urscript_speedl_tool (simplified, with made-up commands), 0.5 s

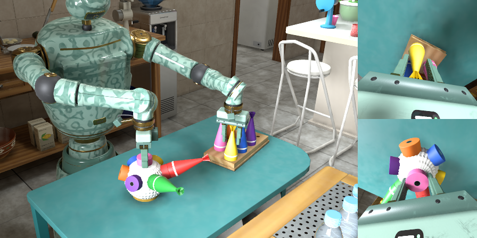R -110 665 1107, 0 100 1, -6 -1 100, 50. L 203 695 1304, 1 100 0, -91 1 42, 45. Base. Camera 803, 0 42 91, 100 0 0

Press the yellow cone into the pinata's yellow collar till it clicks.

right: speedl(in_tool([0.000, 0.000, 0.000, 0.00, 0.00, 0.00]), a=5)
right: rq_move(153)
left: speedl(in_tool([0.000, 0.000, -0.020, 0.01, 0.00, 0.00]), a=5)
left: rq_move(190)
set_base([0.000, 0.000, 0.000])
